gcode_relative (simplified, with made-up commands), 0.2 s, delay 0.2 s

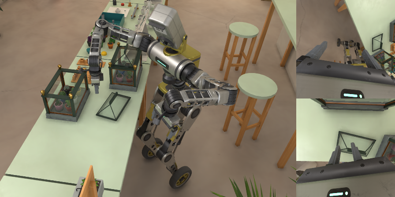R 424 -226 192, 0 0 -100, -51 -86 0, 33. L 419 375 382, 0 -26 -97, 0 -97 26, 110. Base. Camera 1031 1018 1315, -48 -58 -66, -79 61 4

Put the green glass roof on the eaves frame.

T1 G91 G1 X-34.0 Y4.7 Z-18.4 A0.0 B-0.1 C20.4 S33.0
